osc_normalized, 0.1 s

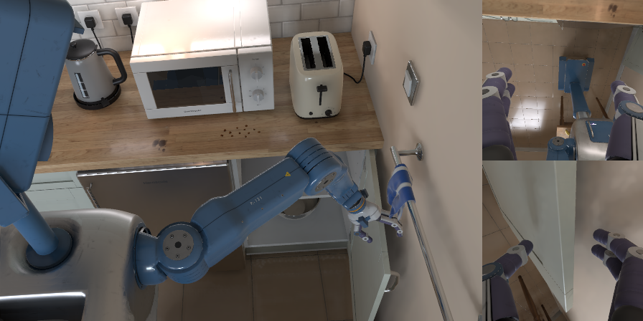R 363 -734 846, -20 -57 -80, -9 -80 59, 80, tips 0 -49 146, 12 48 146, -12 48 147. L 548 225 1438, 0 0 -100, 0 -100 0, 126, tips 0 75 145, 12 -74 147, -12 -74 147. Camera -340 -387 2070, 64 4 -76, -3 -100 -8

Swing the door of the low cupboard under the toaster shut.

[0.005, 0.039, -0.042, 0.007, -0.004, 0.006, -0.27, 0.000, 0.000, 0.000, 0.000, 0.000, 0.000, 0.000, 0.000, 0.000, 0.000, 0.000, 0.000, 0.000, 0.000, 0.000, -1.00, 0.000, 0.000, 0.000, 0.000, 0.000, 0.000, 0.000, 0.000, 0.000]
